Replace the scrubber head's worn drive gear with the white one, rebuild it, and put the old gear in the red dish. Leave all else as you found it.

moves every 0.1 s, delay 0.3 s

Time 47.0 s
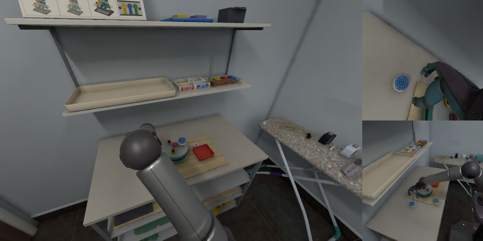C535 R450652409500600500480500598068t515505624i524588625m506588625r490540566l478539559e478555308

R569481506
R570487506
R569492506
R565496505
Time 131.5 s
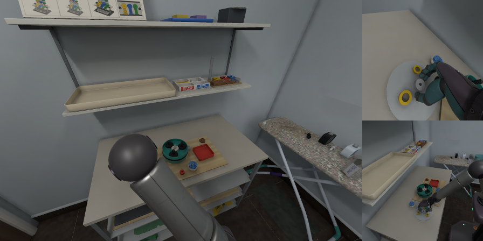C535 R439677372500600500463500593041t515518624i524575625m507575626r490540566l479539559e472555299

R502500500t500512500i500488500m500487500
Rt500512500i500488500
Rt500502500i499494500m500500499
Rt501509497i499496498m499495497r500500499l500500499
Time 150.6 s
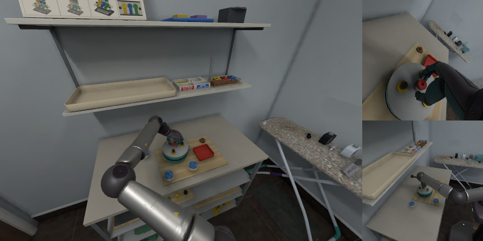C535 R488653410498600499584502555038t515520624i523573625m506574625r490541560l478541554e449590306

R501501498501441499500r500500502
R500499499501443500500r500500502l501500502
R499496499502446500500r500500502
R498493500502447501500e600464528
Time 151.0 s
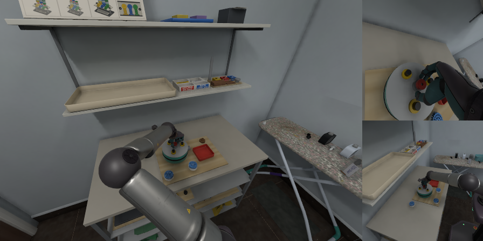C535 R488655409500600498526502596037t515521624i524573625m506573625r490541563l478540558e466563305

R498492501502445501500r500499501l500499501e587482528
R499493502502438501500r500499501e574498532
R499494502502430502500
R500495502501423502500
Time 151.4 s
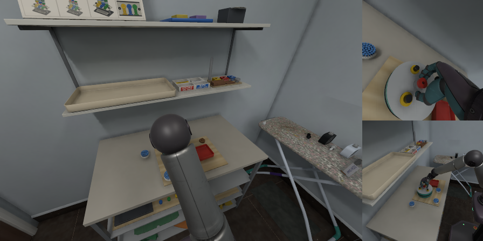C535 R488655408501600498468502595037t515521624i524573625m506573625r490541565l479539559e497549314

R501496501501420502500
R502497501500419502500
R503498500500419502500e512555553
R503499500499419501500
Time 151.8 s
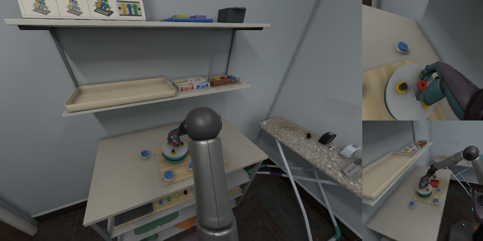C535 R487654409501600500406501533037t515521624i524573625m506573625r490540566l478539560e515554326

R503499499499425500500t500507500i500492500m500492500
R503499499499446500500t500510500i500488500m500489500
R503499499499476500500t500507501i500492500m500492500
R502499498499517500500t501503499i499500499m500500499r500500499l501501499
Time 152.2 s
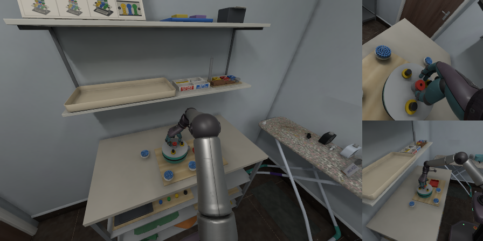C535 R487653409500600501409500458034t515522624i524571625m506572625r490540566l478539560e517571342

R502499498499549500500t501510497i498497498m500500498r500500497l501500497
R502499498500569500500t502517494i498494497m500496497l501500497e506446461
R501499498500577500500t503518495i499492498m500494498r500500497l501500497
R500499497500580500500t504517495r500500497l501501497
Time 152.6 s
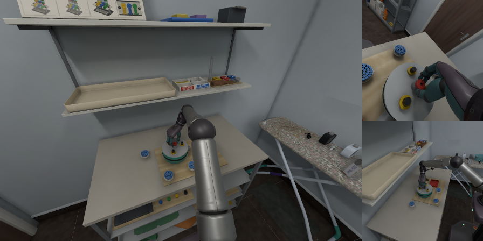C535 R487654409500600500410500456023t514527624i523566625m506565624r490540565l479539559e518572342

R500499497500581500500t504519494i499489497m500493498
R500499497500582500500t504520494m500493498r500500497l500500498e468462451
R500499497501579500500l500500498
R499499497501570500500t505521494m500493498r500501497l500500498
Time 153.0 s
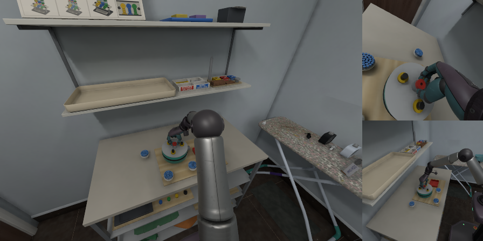C535 R487654409501600499408501539020t513529623i523565625m506563624r490540561l479540555e516555327

R499500497501560500500m500492497l500501498
R499500498501553500500e417514469
R499501498501551500500t506519494i498489497r500501499l500501499
R498500499501552499500
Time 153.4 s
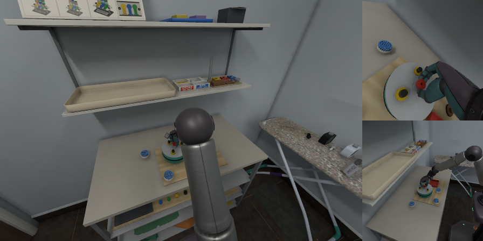C535 R488654409500600499465501594019t513530624i524565625m506564624r490541558l479540552e500548315

R498499499501553499500
R497498500501557498500i499488497r499501499l500501499
R497498500501561498500e419597486
R497498501501567498500
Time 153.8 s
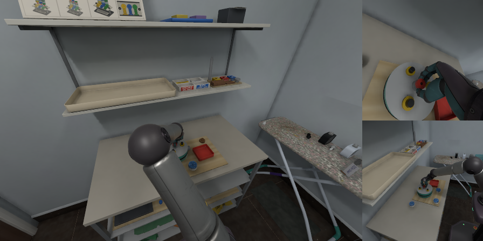C535 R488654409499600499521502598019t515530624i523565625m506563623r490542557l478541552e470560306

R497499501501573499500
R498499501501578499500
R498499501500580498500e516554559
R499499501500568498500t503511498i499495499m500496499
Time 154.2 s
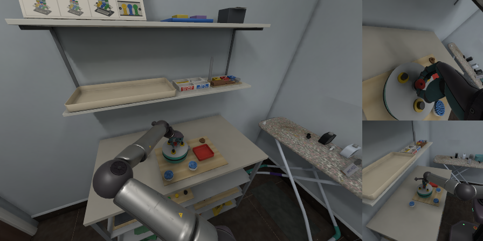C535 R488654409499600499580502560020t513529624i524564625m507563624r490542556l478542551e449589305

R500499501499546498500t501500500i500499500m500499500
R500499500500511499500t501498500i500502500m500501500
R500500500500473500500t502496500i500504500m500503500
R499499499500444501500t503493500i500508500m500507500r500499502l500499501e475479451
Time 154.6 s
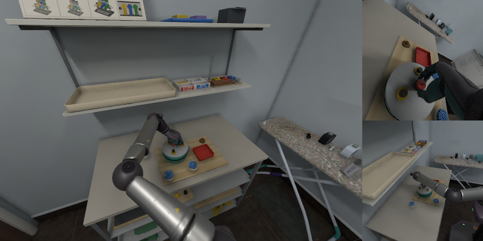C535 R488654409500600500599500488021t511529624i524565625m507565625r490542556l478542551e454602321

R500499498500427500500t503493500i500506500m500508500r501497503l501497503
R501499497500423499500t502496500m500507500r500499506l500499504
R502499497501426498500m500502500r500499504l500499503
R502500498501430499500r500500503l500501504
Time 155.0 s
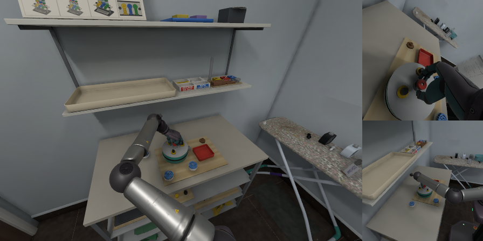C535 R487654409498600500595502530035t514522624i524572625m507572625r490541558l478540552e449597311

R502500498501435499500m500498500r500500502l501499504e560412501
R502500498501440500500r500500502l501499504
R501499498502443500500r500500502
R500497499502446500500r500500502
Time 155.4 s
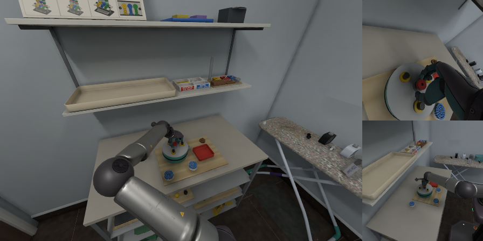C535 R488654409499600498545502589038t515520624i524572625m507574625r490540563l478540557e458572304

R499494500502448500500r500500502
R499493501502449501500e589477527
R499493501502443501500e578492530
R500494502501434502500e565506535
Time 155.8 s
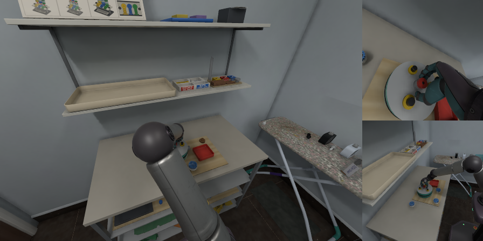C535 R488655408501600498486502599037t515520624i524572625m507573625r490540565l479539559e489551311

R500495502501426502500e553519542
R501497502501422502500e540532547
R502498501500420502500
R503499500500419502500
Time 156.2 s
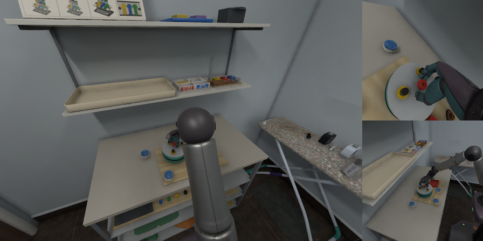C535 R487654409502600499427502568037t515520624i524573625m507573625r490540566l479539560e510550322

R503499499499419502500
R503499499499421501500t500503500i500497500m500497500e496565549
R504499499499438500500t500511500i500489500m500489500
R503499498499461500500
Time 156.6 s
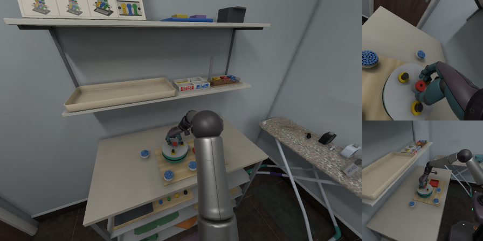C535 R487653409501600501401501486037t515520624i524573625m507573625r490540566l479539560e518564337

Rt500503500i499498500m500499500
R502499498499493500500t501509497i499497498m500499498r500501498l500501498
Rt502518494i498493497m499495497r500500497l501500497
Rt503520494i499491497m499492497r500500497l501500497
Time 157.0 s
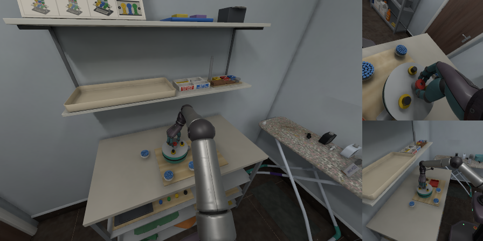C535 R487653409500600501423500437024t515527625i524566626m507565625r490540566l479539560e516577345

Rt503520494i499489497m499491497r500500497l501500497
Rm500491497r500500497
Ri498489497m500491497r500500497l500500498
Rr500500497l500500498
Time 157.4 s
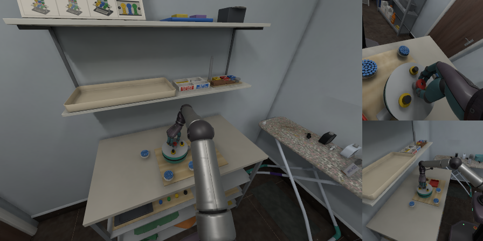C535 R488654409500600500424500435021t514529624i524565625m506565624r490540562l479539556e516578346

R500499498
Rr500501498l500501498
hold
hold
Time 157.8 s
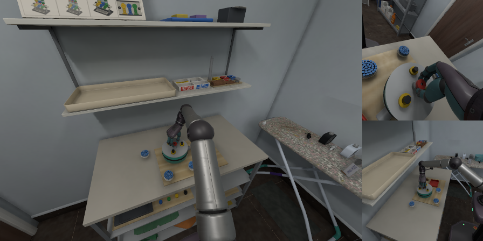C535 R488654409500600500424500435021t514529624i523565625m506564624r490540558l479540553e516578346

R500499498500525500500t503521493r499501498l500501499
R500499498500550500500
R500498498500571500500e508443461
R500499497500578500500r500502499l500501499
R500499498500581500500
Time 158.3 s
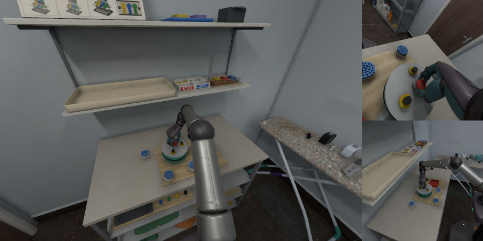C535 R487654409500600500413500451020t514528624i523564625m506564624r490541557l478541552e517573343

R500499497500581500500
R500499497500582500500
R500499497501580500500e456471453
R500499497501572500500
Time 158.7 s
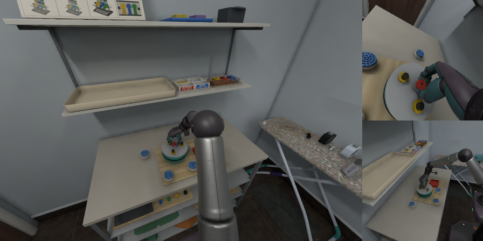C535 R487654409501600499411501545021t514528624i523564625m506564624r490543556l478542551e516555328

R500500498501562500500
R500500498501554500500
R500500498501551499500
R500500499501551499500e395546468
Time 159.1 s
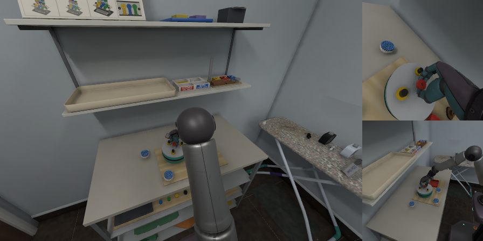C535 R487654409500600499462501592021t513529624i523564625m506565624r490543556l478542551e501548315

R499499499501551499500
R499498499501555499500
R499498499501560499500
R499498500501565498500
